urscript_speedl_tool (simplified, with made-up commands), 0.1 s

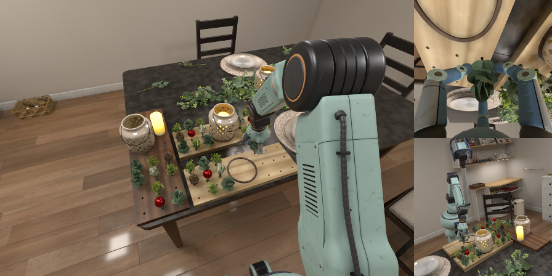R 223 645 537, 18 97 17, -7 -16 98, 46, tips 0 -31 146, 28 15 146, -26 15 146. Base. Head -18 48. Camera 736, 0 74 67, 100 0 0

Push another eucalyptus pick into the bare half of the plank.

speedl(in_tool([-0.002, 0.003, 0.024, 0.00, 0.00, 0.00]), a=5)
rq_move(199)
set_thumb([0.000, 0.000, 0.000])
set_index([0.000, 0.000, 0.000])
set_middle([0.000, 0.000, 0.000])
set_base([0.000, 0.000, 0.00])
set_head([0.00, 0.00])
